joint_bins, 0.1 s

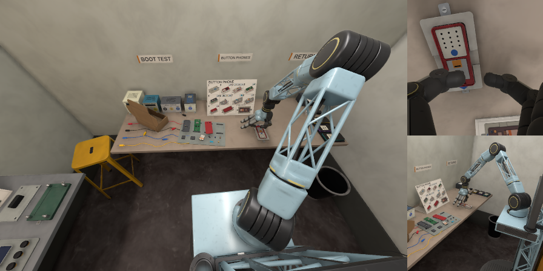R joints 38 43 17 103 -19 36 -85, 667 -285 854, 2 0 -100, 25 97 0, 27, tips 0 -27 158, 30 120 161, 0 23 160, -30 120 161. Torso joints 495. Camera 15 195 1639, 61 -6 -79, -9 -100 0

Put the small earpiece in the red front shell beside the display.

118 123 122 135 135 124 152 33 128 128 128 128 128 128 128 128 128 128 128 128 128
